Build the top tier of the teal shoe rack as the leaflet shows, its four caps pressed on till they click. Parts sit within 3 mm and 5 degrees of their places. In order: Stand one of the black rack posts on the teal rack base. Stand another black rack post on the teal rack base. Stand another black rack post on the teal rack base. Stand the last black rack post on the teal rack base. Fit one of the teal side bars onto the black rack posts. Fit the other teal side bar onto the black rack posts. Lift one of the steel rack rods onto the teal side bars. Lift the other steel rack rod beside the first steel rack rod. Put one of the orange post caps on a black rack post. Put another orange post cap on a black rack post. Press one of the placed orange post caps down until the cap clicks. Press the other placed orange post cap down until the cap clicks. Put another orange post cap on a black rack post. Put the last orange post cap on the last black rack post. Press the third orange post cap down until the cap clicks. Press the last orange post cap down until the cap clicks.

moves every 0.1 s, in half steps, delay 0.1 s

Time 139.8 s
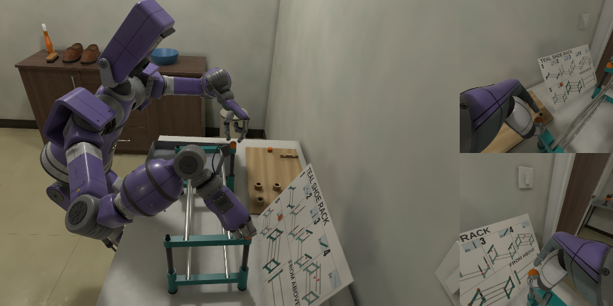C534 R518647382539588526549504413010t516529624i515565626m506543574r490540566e423645384 L511647488486588456404498526012t515472624i515434625m506457574r490460566e484639583

R502502500t500504500i501494500 Lt500497500i501505500
R500504500t500504500i501494500 L500504500t499497500i500505500
Rt500504500i501494500 Lt499496500i500505500
R500502500t500504500i501494500 L500504500t500496500i500505500
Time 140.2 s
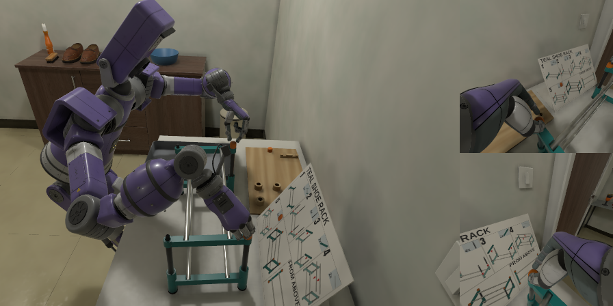C534 R518647382539588526549504413002t515534624i516557626m506543574r490540566e423645384 L511647488486588456404498526005t515468624i516439626m506457574r490460566e484639583

R500504500t500504500i500495499 L500504500t500496500i500505500
R500508500t500504500 L500508500t500496500i500505500
R500514500t500504500 L500512500t500496500i501506500
R500518500t500503499i500497499 L500516500t500499500i500503499
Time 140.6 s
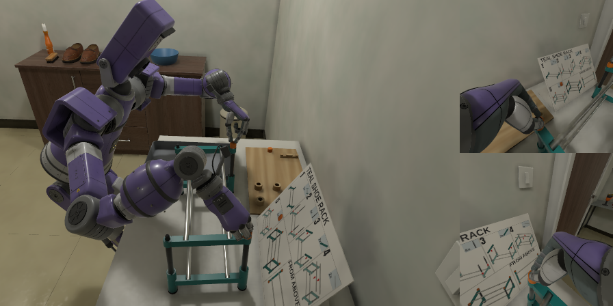C534 R518648382539588526549503413000t515537625i517551625m506543574r490540566e423645384 L511648488486588455404498526000t515464624i516445626m506457574r490460566e484639583

R500524500t501507497i501494498m500500498r500500498 L500522500t500495498i501506497m500500499r500500499
R502528500m500500497r500500497 L502526500t499493497i501507497m500500497r500500497
R502532500m500500497 L502530498t499491497i501505497
R504532499m500500497r500500497 Li501504498m500500497r500500497
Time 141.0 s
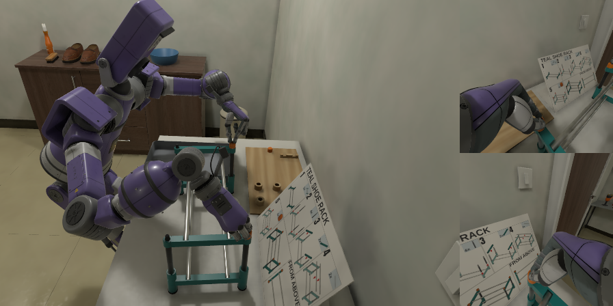C534 R518648382541588525549502413000t515536625i517548624m506543573r490540564e422646384 L511649488487588454404499526000t517467625i517449625m506457573r490460565e483640584

Rm500500497r500500497 Li500503498m500500497r500500497
L500526498
Rm500500497r500501498 Li500503498m500500497r500499498
R504530501 L499524496
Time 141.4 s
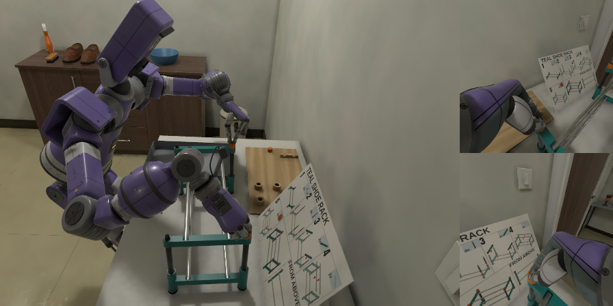C534 R518648382541587525549502413000t516536625i518548624m506543569r490540561e422646384 L511649488487588454404499526000t517468625i517450625m506457569r490460561e483641584

R504520501 L499508496e504492497
R504508501 L502490498m500499499r500499499
R502492502 L516470499t498495498i500497499m500499501r500500501
R502472502m500501499 L533460501502498500500t499507500i499484501m500500505r500501504
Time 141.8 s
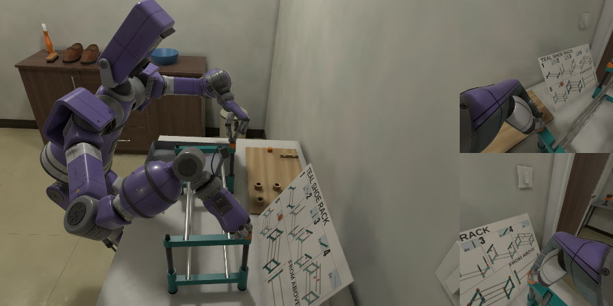C534 R518648382540588526549503413000t516537624i517548624m506543567r490541560e423646384 L511647488486588456404498526000t516464624i517453624m506456567r490458560e484639584

R500450500498504502500t500501499i500502500m500501501r500500501 L560480506502494500500t499515500i498476501m500500506r500501505
R502440498498510502500t500491500i499514501m500500505r500499504 L583512507504490499500i498481501m500500502r500501505
R515452483498516502500t500484501i498522501m500500506r500499506 L588548502504488497500t500509500m500500502
R530472465496520503500t500485501m500500506 L579570496504488497500m500500502
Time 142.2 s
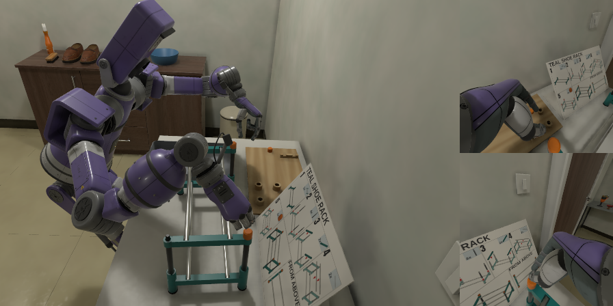C534 R519638381539589523545503411001t515534624i517556625m506544570r490541562e427642385 L525646489488589457402497522019t515477624i515429626m506456572r490460565e486637580

R539488451496522503500m500500502 L570584492504488497500e501530484
R543496444496522503500m500500502 L570586492504488497500e502528479
R545502442496522503500 L570588492504488497500
R542510446496522503500 L570586492504490497500
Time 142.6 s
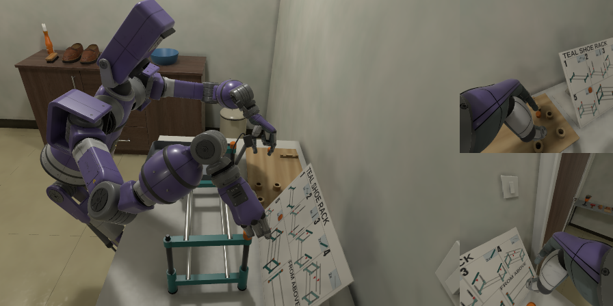C534 R527636371540590516531503405021t515522625i515571626m506544574r490540566e437637388 L540662488492591458401498514022t515479624i515428626m506456574r490460566e486642576

R533528461496522503500 L570586492504490497500
R519548476496524503500 L570584492502488498500
R510558488496522503500 L568582492502488498500
R504556497496518503500e496520503 L564580493504490497500
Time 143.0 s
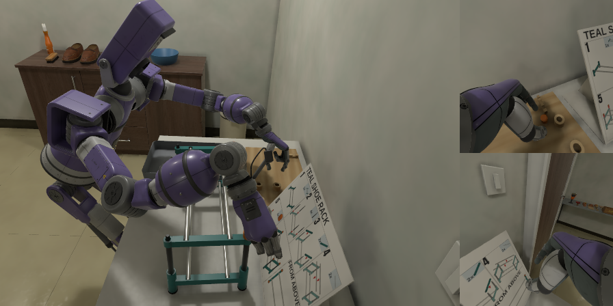C534 R532642363540591508516502401021t515522625i515572626m506544575r490540566e443635393 L554679486496591459400498506022t515479624i515428626m506456574r490460566e487648569

R500544500496512503500 L552566493504492497500
R500530500498508500500 L536542495501492496500
R500516500500504500500 L518522498
hold
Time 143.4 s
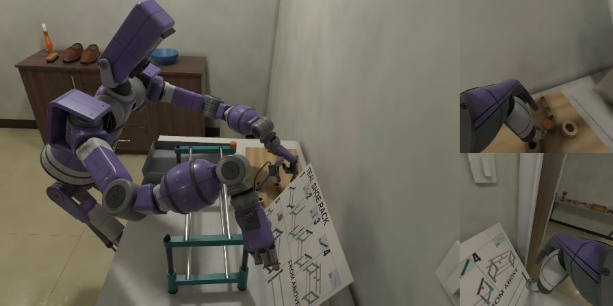C534 R532651363539592503508500400021t515522625i515572626m506544575r490540566e443638393 L564691485499592461400500501022t515479624i515428626m506456574r490460566e488652560

L500502500500500500500
hold
hold
L500522490
L500546482e498512480
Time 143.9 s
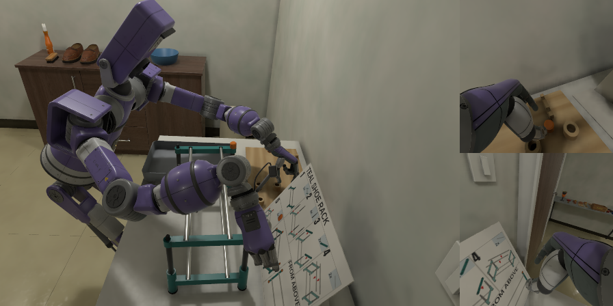C534 R532651363539592503508500400021t515522625i515572626m506544575r490540566e443639393 L564692485500592461400500501022t515479624i515428626m506456574r490460566e488653559

L499558478
L500548482t500497500i500504500
L499534484t500494500i500506500
L500520492i500507500
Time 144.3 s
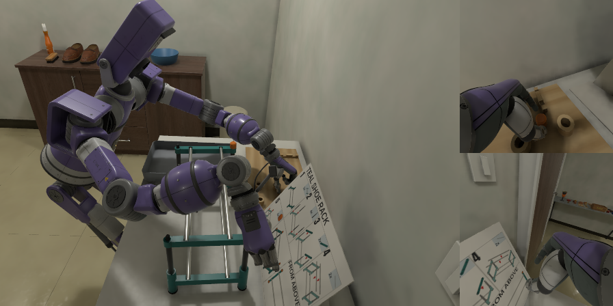C534 R532651363539592503508500400021t515522625i515572626m506544575r490540566e443639393 L564702481499592461400500501020t515478624i515430626m506456574r490460566e487655555

L501508496t500496500i500507499
L500506498t500496500i501507499
Lt500496500i501506500
Lt500498500i500502500
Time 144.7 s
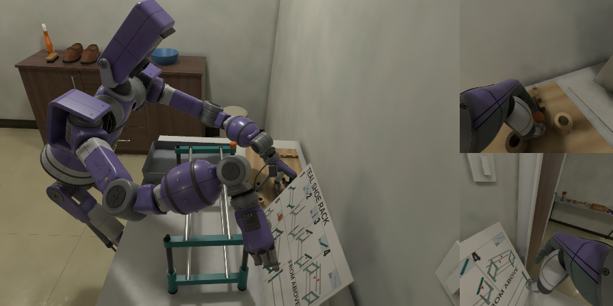C534 R532651363539592503508500400021t515522625i515572626m506544575r490540566e443639393 L564704480500592461400500501011t515473625i516437626m506456574r490460566e486656553

Lt500494498i500506498m500500498r500500498
Lt501490497i501509496m500500497r500500497
Lm500500497
Lt501489498i502510498m500500497r500500497
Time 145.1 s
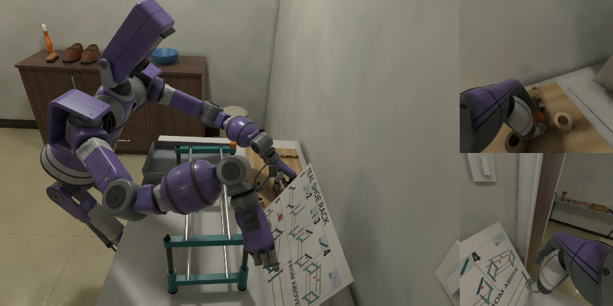C534 R532651363539592503508500400021t515522625i515572626m506544575r490540566e443639393 L564704480500592461400500501010t516472624i515438625m506456571r490460563e486656553

R500492502500502500500 L500490500t500490498m500500497r500500497
R498480502500504500500 L500472500m500500497
R497460507500506500500 L493450497i501510497m500500497r500500497
R495442507500508500500 L482434493500498500500
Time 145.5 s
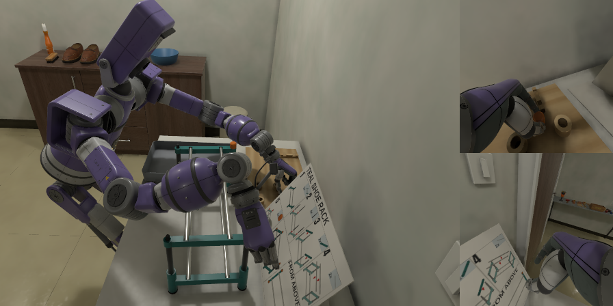C534 R532647364539592502505500400021t515522625i515572626m506544575r490540566e444637394 L564698480500592461400500501010t515472624i516438626m506456568r490460560e487655554

R496436509500510500500 L471428490500496500500m500500497r500499497e510474516
R498436509500510500500 L467426487500494500500
R498444509500510500500 L467436487500494500500m500500497r500499498
R497460507 L473454489
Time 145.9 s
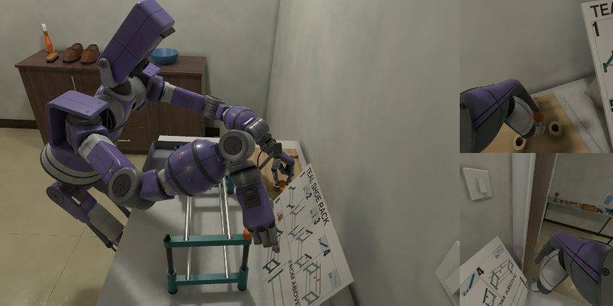C534 R531634365539592500498500400021t515522625i515572626m506544575r490540566e448630396 L558684477502592461400501497010t515472624i516438626m507456565r490459557e488650557

R499474504500504500500 L484472493500498502500
L493490497m500499499r500499499
hold
L500500500
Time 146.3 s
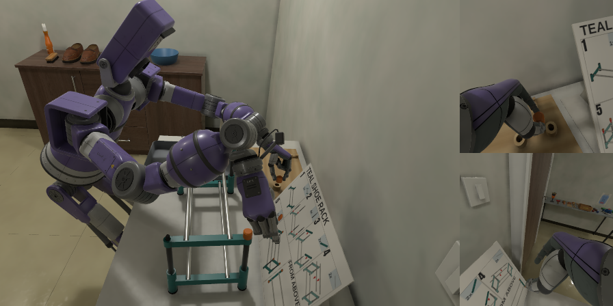C534 R531631366539592499497500400021t515522625i515572626m506544575r490540566e450628397 L555681477501592461400500496010t515472624i516438626m507455563r490458556e489649557

hold
B499501503
B498505510
B496510522
B493516535
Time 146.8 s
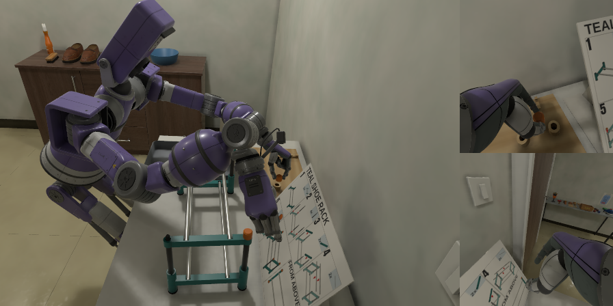C534 R535631371539592500499501400021t515522625i515572626m506544575r490540566e452628401 L556681482502592461400500494011t515472624i516438626m507455563r490458556e487649562

R501498504 B490521547
B488525556
B486529564
B484532572
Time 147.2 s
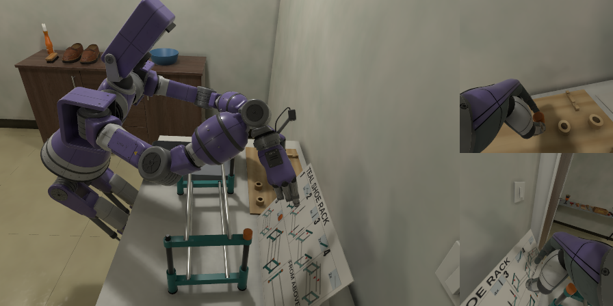C534 R551631406539592506515501401021t515522625i515572626m506544575r490540566e464628423 L554681519508592462402500478011t515472624i516438626m507455563r490458556e474649587

B483534577
B483535580
B482536584
B482536582
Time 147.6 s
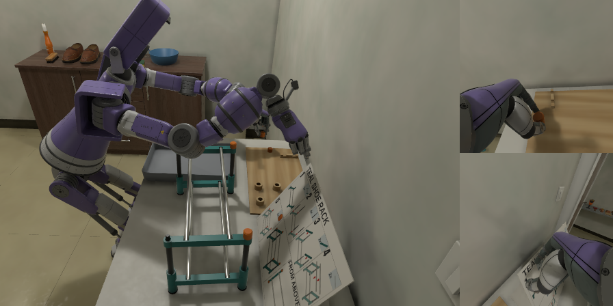C534 R563631454537592513534500406021t515522625i515572626m506544575r490540566e474628448 L545681566516592464409500460011t515472624i516438626m507455563r490458556e456649612

B482536582
B483534577
B484532572
B486528564
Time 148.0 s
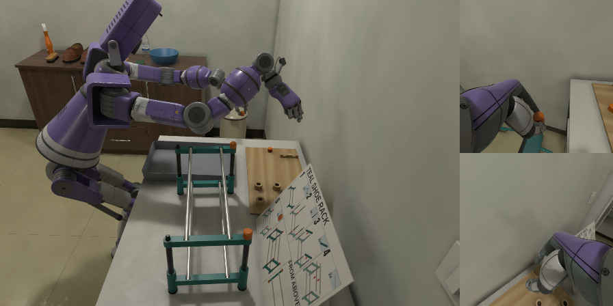C534 R565631517532592522556500417021t515522625i515572626m506544575r490540566e480628494 L519681621524592469422500438011t515472624i516438626m507455563r490458556e417649646

R502500496500500500500 B488525556
B490521547
B493516535
R501502498 B496510523
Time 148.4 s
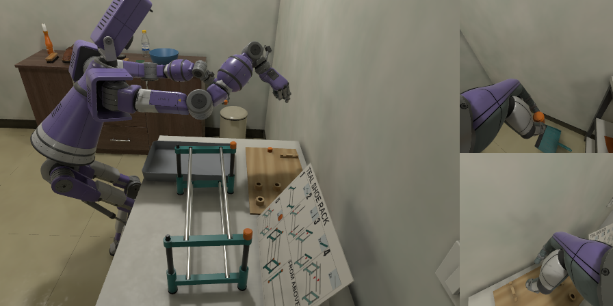C534 R559631551529592526567500426021t515522625i515572626m506544575r490540566e478627516 L499681647528592473431500428011t515472624i516438626m507455563r490458556e395649659

B498505511
hold
hold
hold
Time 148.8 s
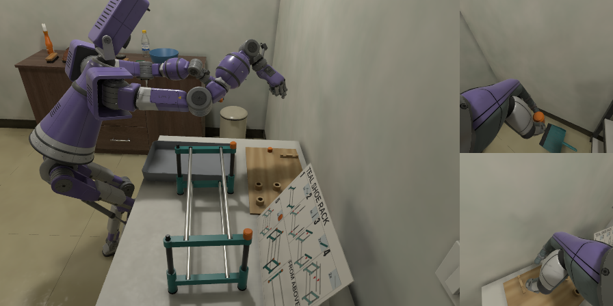C534 R558631555528592527569500427021t515522625i515572626m506544575r490540566e478627519 L496681650529592473432500426011t515472624i516438626m507455563r490458556e392649660

Lt501490498r500499500
hold
hold
hold
R499526502500502500500 L497490498
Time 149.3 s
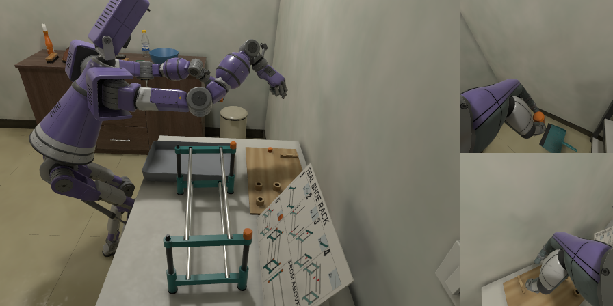C534 R558631555528592527569500427021t515522625i515572626m506544575r490540566e478627519 L496681650529592473432500426011t516472625i516438626m507455563r490457556e392649660

R495554504500506500500 L492480494
R492586504500510500500 L487468491
R492604504500512500500 L483460489
R491618506500514500500 L478448486
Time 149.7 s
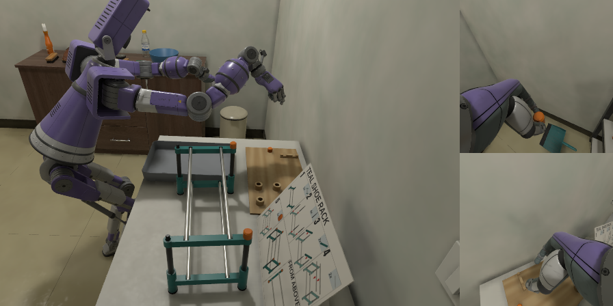C534 R557643556530592525565500424021t515522625i515572626m506544575r490540566e477637517 L494676649529592473432500426011t516472625i516438626m507455563r490457556e391648661

R490622508500514500500e487560491 L477442485
R490620508500514500500e486554496 L475442483
R491618506500514500500e484552502 L477444485
R492614509500514500500e482550510 L478450486
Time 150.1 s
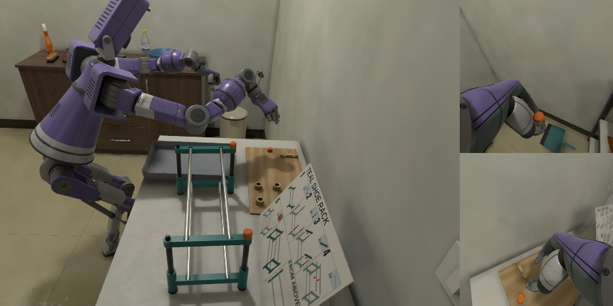C534 R555668557532592522557500418021t515522625i515572626m506544575r490540566e473649517 L489665646529592474432500426011t516472625i516438626m507455563r490457556e390644664

R490614508500512500500e482548512 L482456488
R493592507500510500500e485536512 L487470491
R495562504500506500500 L492480494
R498532503500504500500 L495488497
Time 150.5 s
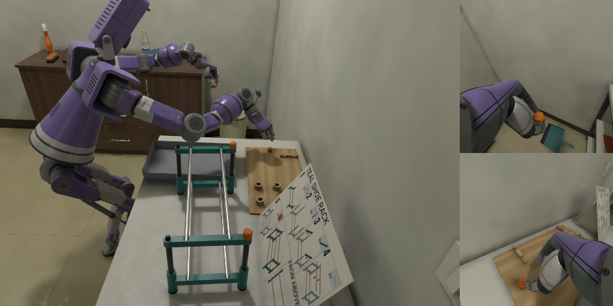C534 R554687558534592520551500414021t515522625i515572626m506544575r490540566e471656518 L486657644529592474432500426011t516472625i516438626m507455563r490457556e389641665

hold
hold
hold
hold
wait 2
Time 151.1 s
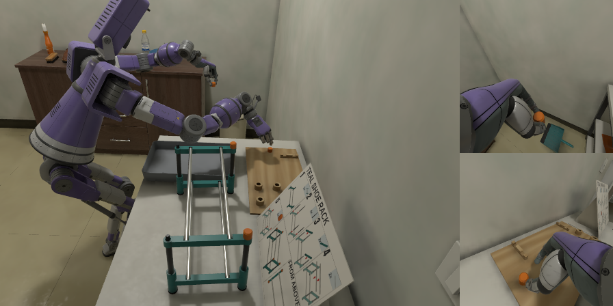C534 R553691559534592519549500413021t515522625i515572626m506544575r490540566e470657519 L485656643529592473432500426011t516472625i516438626m507455563r490457556e389640665

R501498498
hold
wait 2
R508524506
R516546508
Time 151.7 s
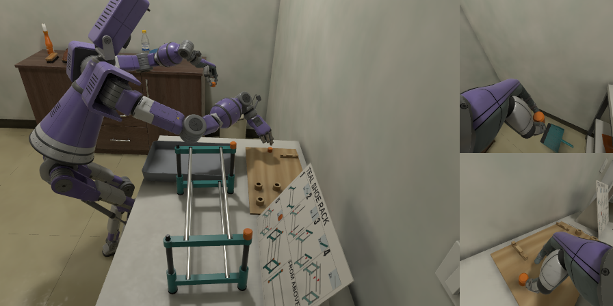C534 R554691559534592519549500413021t515522625i515572626m506544575r490540566e470657520 L485656643529592473432500426011t516472625i516438626m507455563r490457556e390640665

R519556510
R518550509t500504500i500495500
R513536509t500507500i500493500
R507520504i500493500
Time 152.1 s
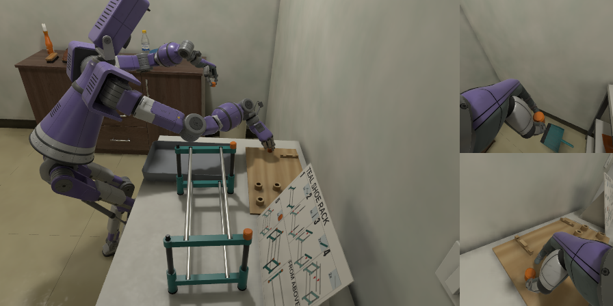C534 R557700560534592519550500413020t515522625i515571626m506544575r490540566e470658525 L485656643529592473432500426011t516472625i516438626m507455563r490457556e390640665

R504508501t500505500i501493500
R502504501t500505500i501493500
Rt500502499i500496499
Rt500507498i500492497m500500498r500500499
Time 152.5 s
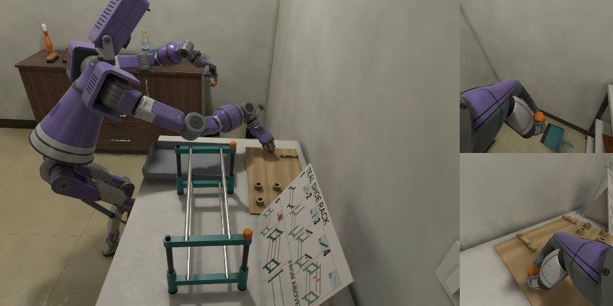C534 R558703561534592519549500413011t515528625i516564627m506544575r490540566e469659527 L485656643529592473432500426011t516472625i516438626m507455563r490457556e390640665

R500502500t500511497i501489496m500500497r500500497
hold
Rt501512497m500500497r500500497
Rm500500497r500500497
